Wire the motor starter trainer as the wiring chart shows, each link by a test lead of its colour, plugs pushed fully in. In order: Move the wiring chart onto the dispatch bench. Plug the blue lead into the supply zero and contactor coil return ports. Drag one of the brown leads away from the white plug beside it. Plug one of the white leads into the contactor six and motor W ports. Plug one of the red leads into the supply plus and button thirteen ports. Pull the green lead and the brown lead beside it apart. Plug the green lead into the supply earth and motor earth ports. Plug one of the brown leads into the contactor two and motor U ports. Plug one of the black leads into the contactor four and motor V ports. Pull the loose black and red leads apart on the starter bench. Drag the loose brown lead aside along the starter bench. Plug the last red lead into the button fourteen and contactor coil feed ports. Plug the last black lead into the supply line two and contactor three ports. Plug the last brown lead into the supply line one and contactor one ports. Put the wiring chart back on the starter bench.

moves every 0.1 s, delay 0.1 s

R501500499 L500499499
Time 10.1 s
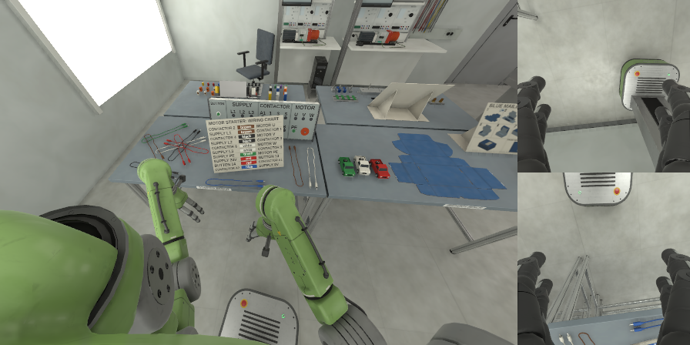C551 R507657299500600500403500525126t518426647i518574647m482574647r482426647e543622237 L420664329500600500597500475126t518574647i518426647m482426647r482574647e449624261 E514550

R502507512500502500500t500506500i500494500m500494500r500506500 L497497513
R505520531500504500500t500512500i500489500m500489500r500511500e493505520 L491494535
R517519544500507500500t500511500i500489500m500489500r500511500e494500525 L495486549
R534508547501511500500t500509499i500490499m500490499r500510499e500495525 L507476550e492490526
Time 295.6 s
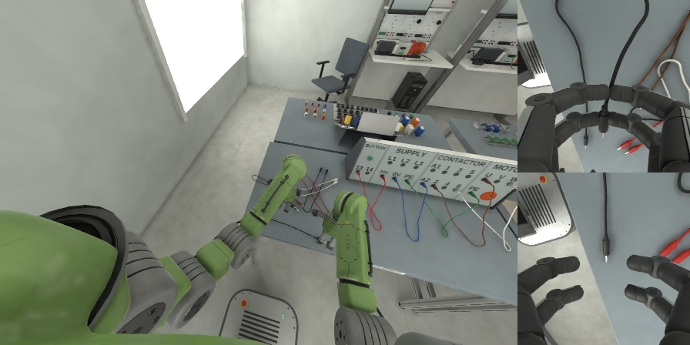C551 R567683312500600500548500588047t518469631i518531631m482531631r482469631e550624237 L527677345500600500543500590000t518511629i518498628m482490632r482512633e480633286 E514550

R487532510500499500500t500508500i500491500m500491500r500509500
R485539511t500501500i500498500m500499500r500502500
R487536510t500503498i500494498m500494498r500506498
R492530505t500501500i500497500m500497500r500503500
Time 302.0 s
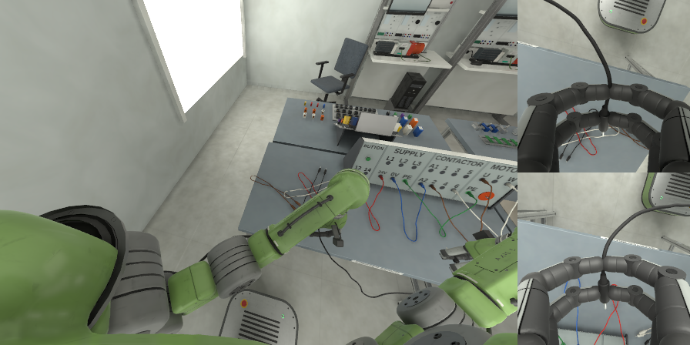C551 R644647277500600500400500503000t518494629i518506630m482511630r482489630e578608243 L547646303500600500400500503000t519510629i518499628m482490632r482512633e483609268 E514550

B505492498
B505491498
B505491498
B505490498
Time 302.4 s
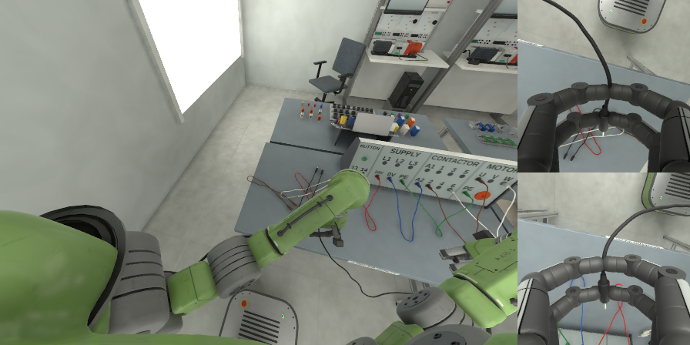C551 R644647277500600500400500503000t518494629i518506630m482511630r482489630e578608243 L547646303500600500400500503000t519510629i518499628m482490632r482512633e482609268 E514550

B505491498
B505491498
B505492498
Lr500477487 B505492498
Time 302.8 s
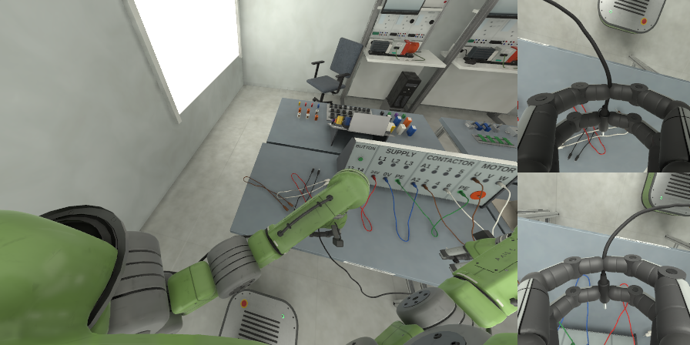C551 R644647277500600500400500503000t518494629i518506630m482511630r482489630e578608243 L547646303500600500400500503000t519510629i518499628m482490632r482512633e482609268 E514550

B504494499
B503495499
B502496499
B502497499
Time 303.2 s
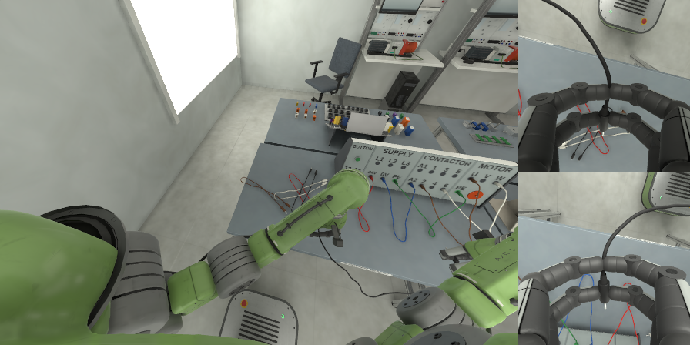C551 R644647277500600500400500503000t518494629i518506630m482511630r482489630e578608243 L547646303500600500400500503000t519510629i518499628m482490633r482512634e482609268 E514550

hold
B501497499
B503494499
Rm500485492 B507488498
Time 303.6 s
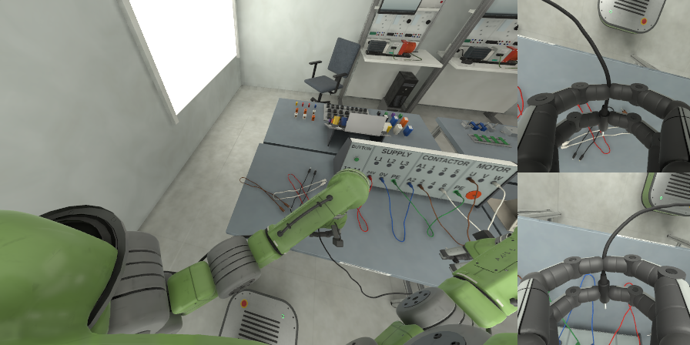C551 R644647277500600500400500503000t518494629i518505629m482511630r482489630e578608243 L547646303500600500400500503000t519510630i518499628m482490633r482512634e483609268 E514550

Rr500515492 B510482496
B513476494
Lt499492495 B517471493
Ri500488492 B520465492
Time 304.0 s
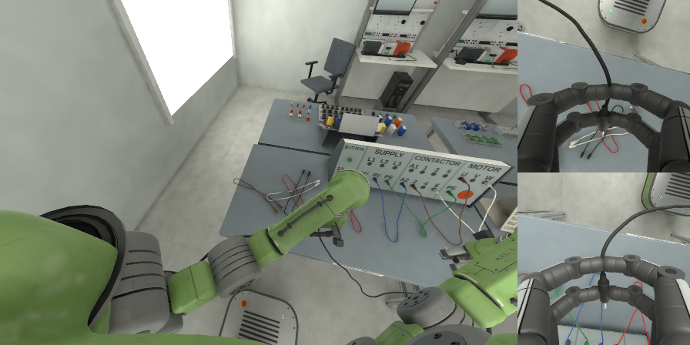C551 R644646277500600500400500503000t518494629i518505629m482511630r482489630e578608243 L548646303500600500400500503000t519510630i518499628m482490633r482512634e482609268 E514550

Re500501500 Li500511493e498494499 B522461491
B525456490
B527453490
B529449489
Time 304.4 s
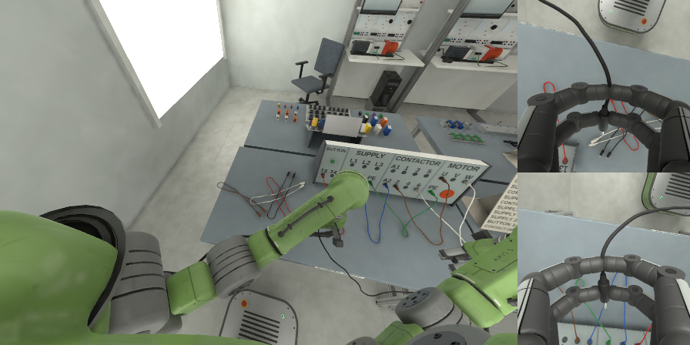C551 R644648277500600500400500503000t518494629i518505629m482511630r482489630e576609243 L548647303500600500400500503000t518510630i518499628m482490633r482512634e480608267 E514550

B530446488
B532443487
B533441486
B534439486
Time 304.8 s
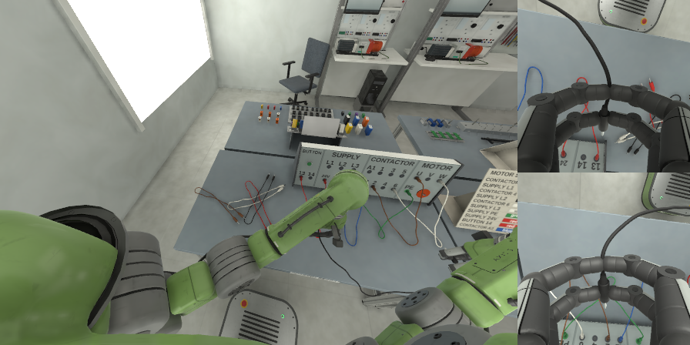C551 R644648277500600500400500503000t518494629i518505630m482511630r482489630e575609243 L547647303500600500400500503000t518510630i518499628m482490633r482512634e479608267 E514550

R499499499t500507496 B535438486
B535438486
B535438486
B534439486
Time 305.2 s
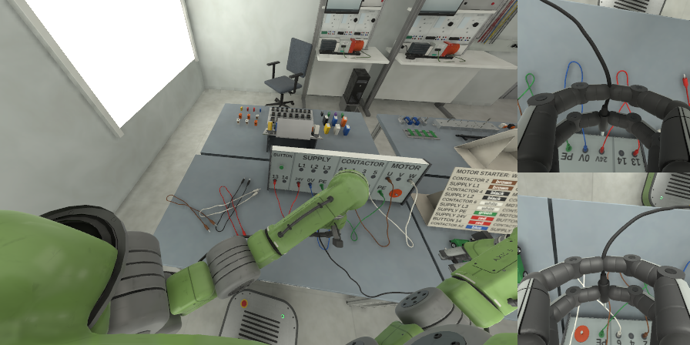C551 R644648277500600500400500503000t518494629i518505630m482511630r482489630e575609243 L547647303500600500400500503000t518510630i518499628m482490633r482512634e478608267 E514550

B533441487
B532443487
B531445487
B529448488
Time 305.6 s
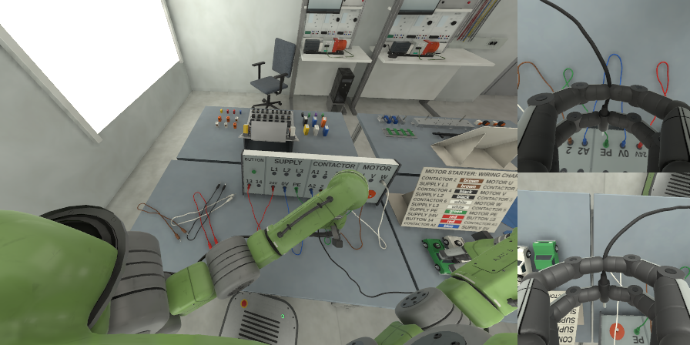C551 R644648277500600500400500503000t518494629i518505630m482511630r482489630e575609243 L547647303500600500400500503000t518510630i518499628m482490633r482512634e478608267 E514550

B528451489
B526456490
L497499499 B523460491
B520465492
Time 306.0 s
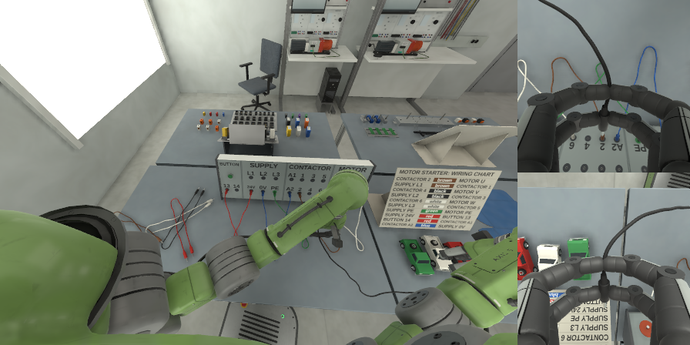C551 R643648277500600500400500503000t518494629i518505630m482511630r482489630e575609243 L547647303500600500400500503000t518510630i518499628m482490633r482512634e478608267 E514550

B517470493
B514475494
B511480496
B507487497
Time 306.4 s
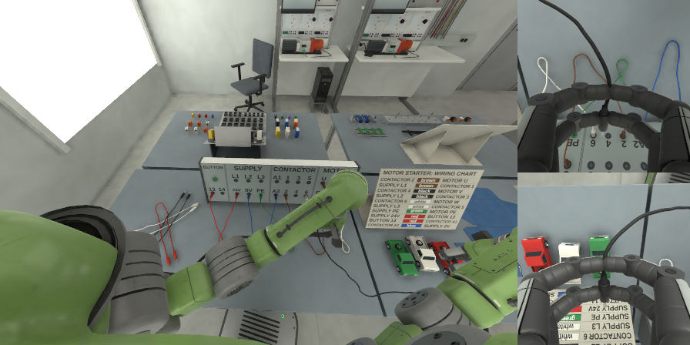C551 R643648277500600500400500503000t518494629i518505630m482511630r482489630e576609243 L546647303500600500400500503000t518510630i518499628m482490633r482512634e480608267 E514550

B504493498
hold
hold
hold
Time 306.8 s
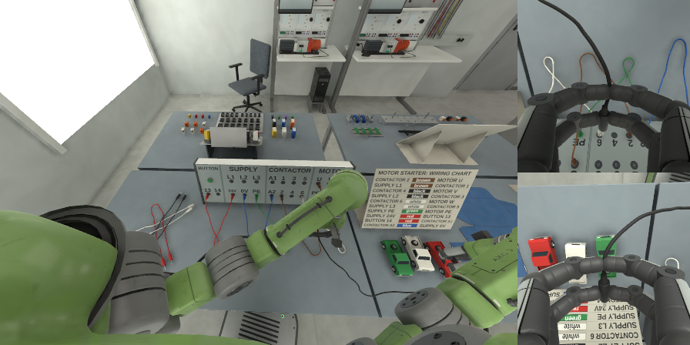C551 R643648277500600500400500503000t518494629i518505630m482511630r482489630e577609243 L546647303500600500400500503000t518510630i518499628m482490633r482512634e481608268 E514550

hold
hold
hold
hold
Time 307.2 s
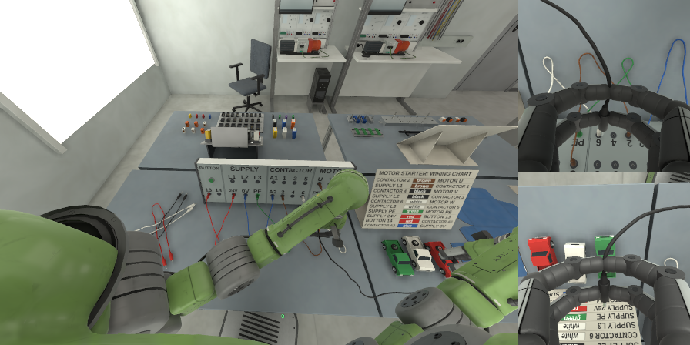C551 R644648277500600500400500503000t518494629i518505630m482511630r482489630e579609243 L547647303500600500400500503000t518510630i518499628m482490633r482512634e482608268 E514550

hold
hold
hold
R484501520498500500500 L493516518497500500500
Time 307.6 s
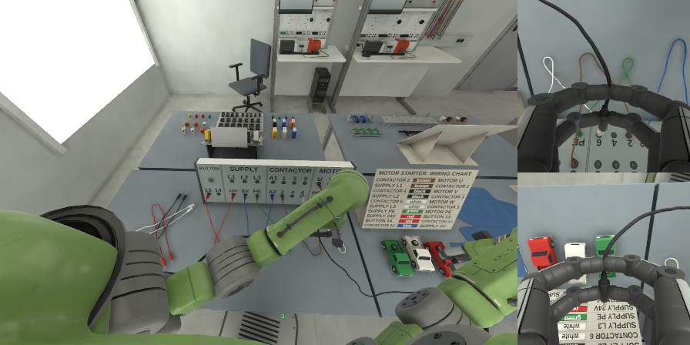C551 R644648277500600500400500503000t518494629i518505630m482511630r482489630e578609243 L547647303500600500400500503000t518510630i518499628m482490633r482512634e482608268 E514550

R470503541496500500500 L489533537494500500500
R461504553495500500500 L486542547493500500500e503514525
R459504552495500500500e494499513 L485542549493501499500e503513527
R456505548496500500500 L485541547494501499500
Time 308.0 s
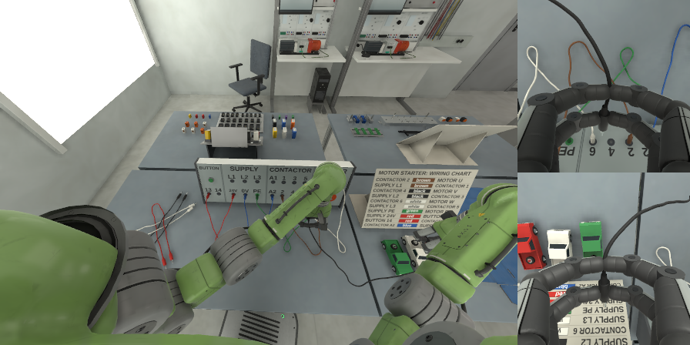C551 R632649293500600494400500503000t518494629i518505630m482511630r482489630e575609249 L543660317499600492400499503000t518510630i518499628m482490633r482512634e483612275 E514550

R455503544496500500500 L486539545495500499500
R453502542496500501500 L488534541496500500500
R452504541496500501500e489493524 L491531537497500499500e505502518
R452504541496500501500 L495525532499500499500
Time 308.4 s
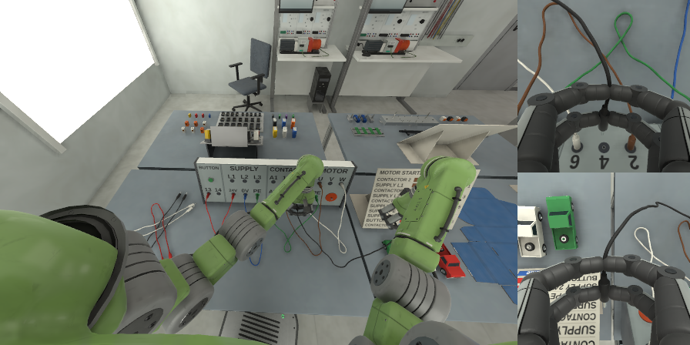C551 R613650312500599487400500504000t518494629i518505630m482511630r482489630e571607257 L538675335499598483400499504000t518510630i518499628m482490633r482512634e486616287 E514550

R451504541496500500500e489486527 L498519527
R451504541496500500500e488484530 L499510516
R454504538497500501500e489489531
R470501523
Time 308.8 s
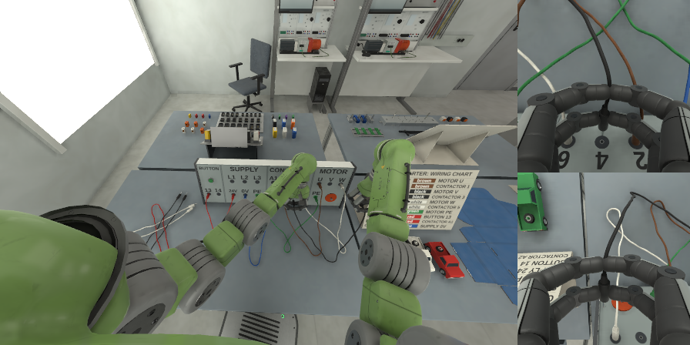C551 R593654329500598480400501503000t518494629i518505630m482511630r482489630e565603268 L538683344499598482400500504000t518510630i518499628m482490633r482512634e489615296 E514550

R488499507500500500500
L499498498
hold
R500499499501500501500
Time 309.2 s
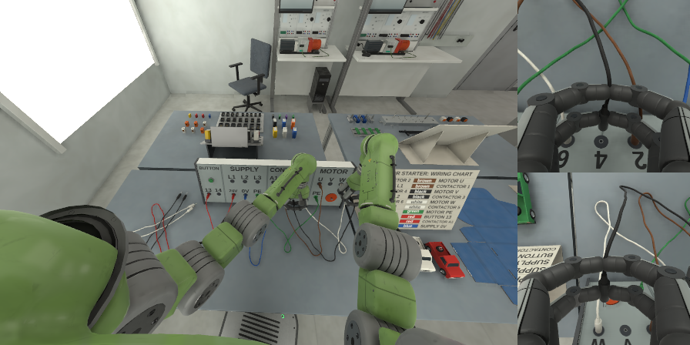C551 R589654333500598479400501503000t518494629i518505630m482511630r482489630e564601273 L538683344499598483400500504000t518510630i518499628m482490633r482512634e489616295 E514550

hold
L499500501
hold
hold
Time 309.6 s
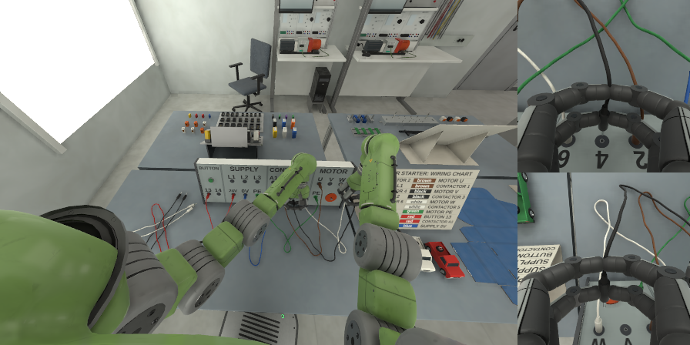C551 R589654333499598479400500503000t518494629i518505630m482511630r482489630e564602273 L538683344499598482400500504000t518510630i518499628m482490633r482512634e489615295 E514550

hold
L499499499
hold
L500501502503498500500
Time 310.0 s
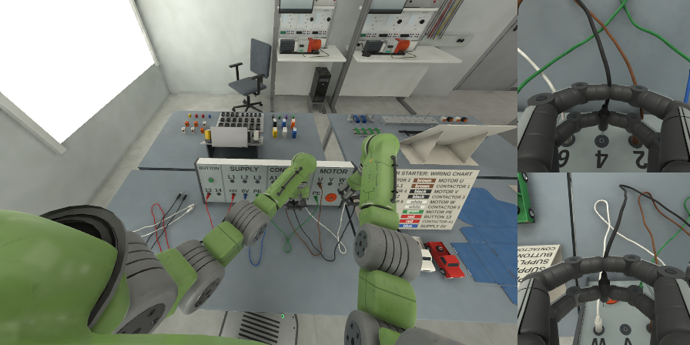C551 R589654333499598479400500503000t518494629i518505630m482511630r482489630e564602273 L538683344499598483400500504000t518510630i518499628m482490633r482512634e489615296 E514550

L501504506507496500500
L501506507508496500500
L501506506505497500500
L500505505
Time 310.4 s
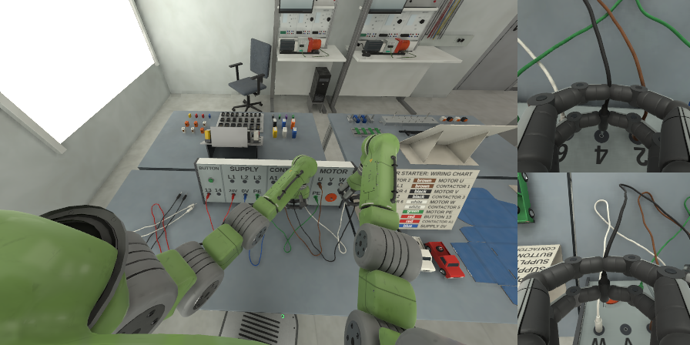C551 R589654333499598479400500503000t518494629i518505630m482511630r482489630e564602273 L539685347500600490400500499000t518510630i518499628m482490633r482512634e488617294 E514550

L499504505
L499503506501500500500
L499500507
L499499507
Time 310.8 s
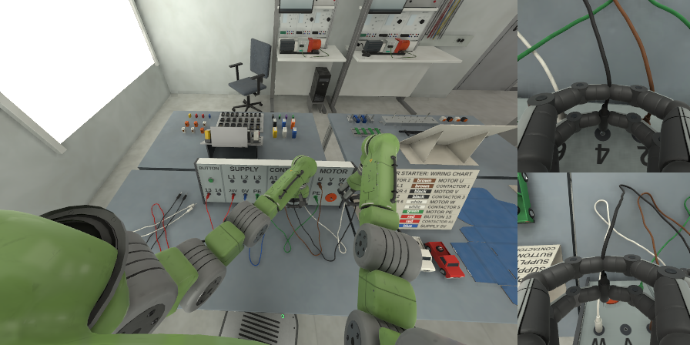C551 R589654333499598479400500503000t518494629i518505630m482511630r482489630e564602273 L539687350500600492400499498000t518510630i518499628m482490633r482512634e489617296 E514550

L499499508
L499500508
L499501509
L499501509
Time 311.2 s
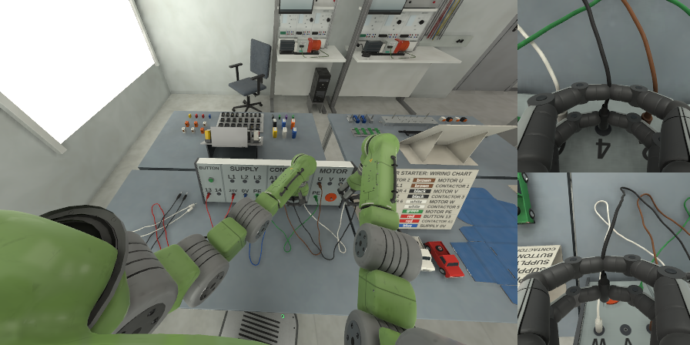C551 R589653334499598480400500503000t518494629i518505630m482511630r482489630e564602274 L539687353499600492400499498000t518510630i518499628m482490633r482512634e490616299 E514550

hold
Lm500521487
hold
hold
R498500500 L499499503t500494496i500508495m500518489r500480488
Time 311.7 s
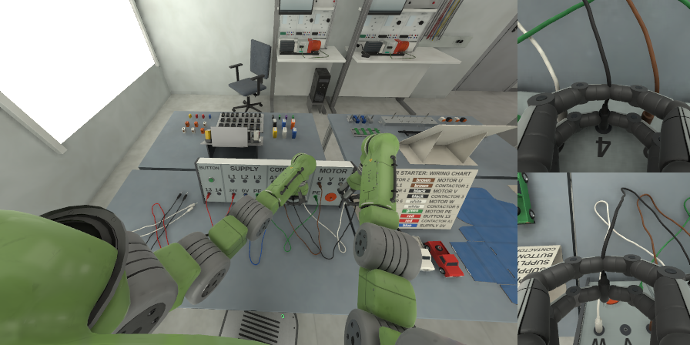C551 R589653334499598480400500503000t518494629i518505630m482511630r482489630e564602275 L539688354500600492400499498000t518510630i518499628m482490633r482512634e491616300 E514550

R498499499 L499499500t500500499i500498499m500507494r500491493
R498499498 L499499499t500505501i500487502m500496497r500502497
R498498499 Lt500507501i500484503m500493498r500505497e499506498
L499494499t501507500i500484502m500493498r500506497
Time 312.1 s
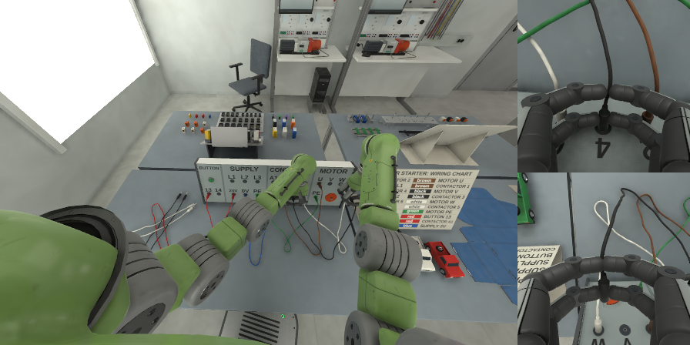C551 R589653333499598479400500503000t518494629i518505630m482511630r482489630e564602273 L539688353500600492400499498005t518513630i518492629m482488631r482513632e491616298 E514550

L499489498t501503500i500492501m500495500r500505499
R495500500 L499481496i500498500m500498500r500502500
R489502505 L498474494
R481507516 L498467491e498494495
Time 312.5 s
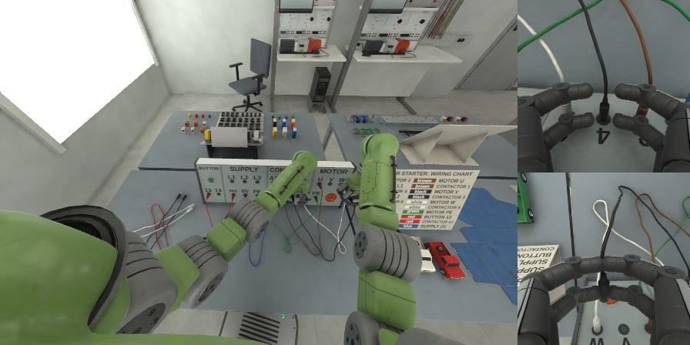C551 R587654333499598479400500504000t518494629i518505630m482511630r482489630e563601273 L539682352500600492400500498020t519518630i518482631m482482630r482518630e490616297 E514550

R476513527 L497462487e497492493
R480517531 L493459482e495489490
R488517530i500487491 L487458477497501500500e491486488
R495512520 L478462471494503500500
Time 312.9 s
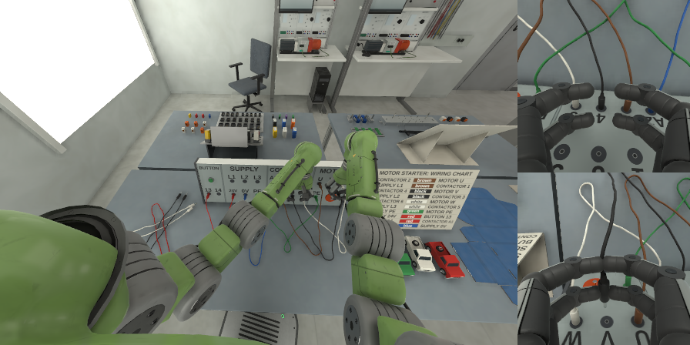C551 R580660344499598478400500503000t518494629i518505630m482511630r482489630e561604281 L538666346500600493400500498019t519518631i518482631m482482630r482518630e488613293 E514550

L470466467491505500500
L474476473492504501500
R499498498e500502500 L486488486e494483497
L496497495
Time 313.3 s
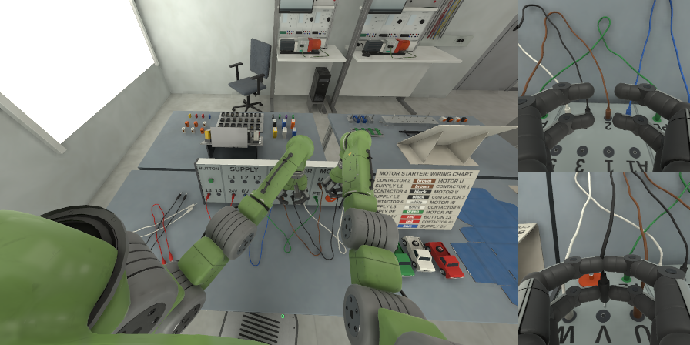C551 R579662348499598479400500503000t518494629i518505630m482511630r482489630e562606286 L528655335501599485400501503019t519518631i518482631m482482630r482518630e480608286 E514550

hold
hold
hold
hold
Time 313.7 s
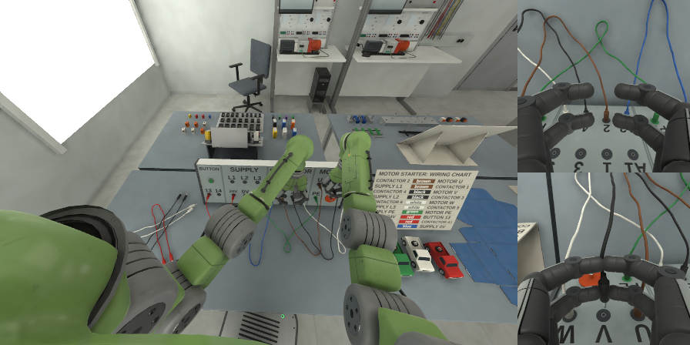C551 R579663348499598479400500503000t518494629i518505630m482511630r482489630e561607286 L528655335499599483400500503019t519518631i518482631m482482630r482518630e480606286 E514550

R499498496
L499499497
R499499498 L499499498
hold
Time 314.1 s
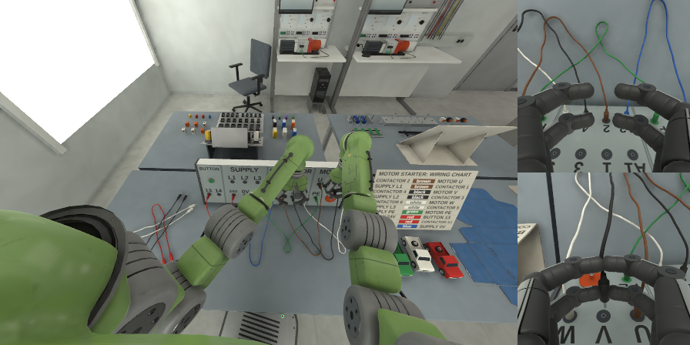C551 R579663348499598479400500503000t518494629i518505630m482511630r482489630e562607285 L528655335499599483400500503019t519518631i518482631m482482630r482518630e480606286 E514550

hold
hold
R500502504501501499500
R500505508501502499500
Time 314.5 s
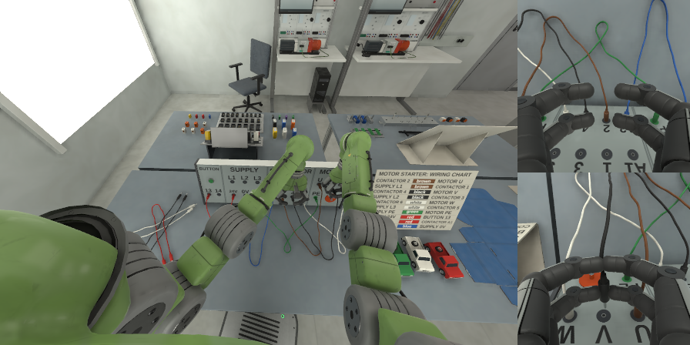C551 R579663348499598479400500504000t518494629i518505630m482511630r482489630e562607285 L528655335499599483400500503019t519518631i518482631m482482630r482518630e480605286 E514550

R500507510502502499500
R500506510
R500506508
R500504506501501500500
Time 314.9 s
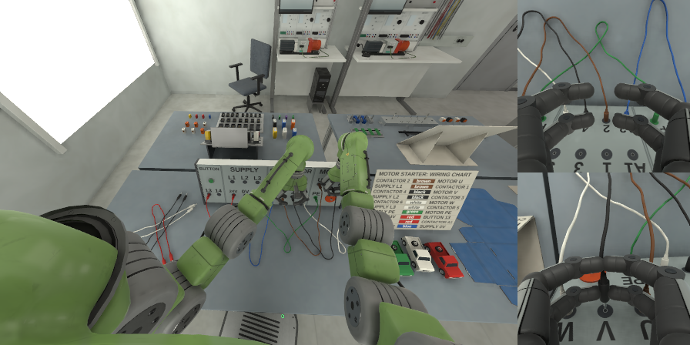C551 R580666353500598481400501506000t518494629i518505630m482511630r482489630e562608289 L528655335499599483400500503019t519518631i518482631m482482630r482518630e480606286 E514550

R499503504
R500501504501500500500
R499499504
R499497505
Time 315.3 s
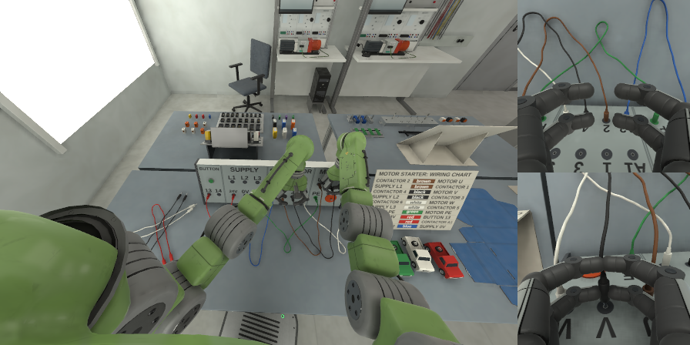C551 R580668355499598481400501506000t518494629i518505630m482511630r482489630e563608291 L528655335499599483400500503019t519518631i518482631m482482630r482518630e480606286 E514550

R499497504
Rr500515491
Rm500484491
hold
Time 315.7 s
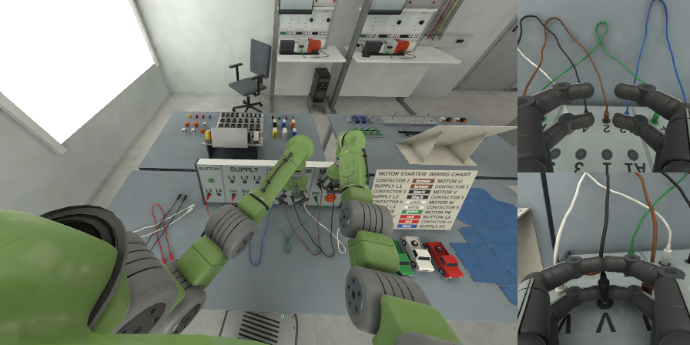C551 R580667357499598481400501506000t518495629i518505630m482512631r482489630e563607293 L528655335499599483400500503019t519518631i518482631m482482630r482518630e480606286 E514550

hold
R500499503
R500500506r500516491
R500500508i500487491
